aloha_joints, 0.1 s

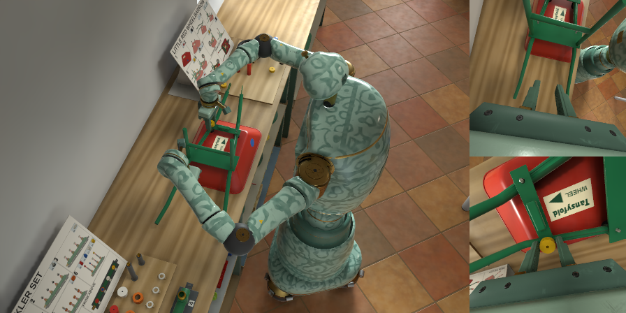R joints 103 17 -96 84 -118 103 -139, 523 -54 955, 0 0 -100, 11 99 0, 33. L joints 104 66 -77 99 -102 112 -89, 474 296 1085, 0 -42 -91, -100 0 0, 30. Torso joints 293. Base. Camera 63 1087 2391, 18 -57 -80, -95 -30 0
[1.810, 1.148, -1.345, 1.729, -1.772, 1.961, -1.560, 0.28, 1.789, 0.298, -1.680, 1.470, -2.065, 1.796, -2.425, 0.30, 0.293, 0.000, 0.000, 0.000]

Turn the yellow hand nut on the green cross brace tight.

[1.810, 1.148, -1.345, 1.730, -1.772, 1.961, -1.560, 0.28, 1.812, 0.299, -1.712, 1.469, -2.018, 1.756, -2.719, 0.30, 0.293, 0.000, 0.000, 0.000]
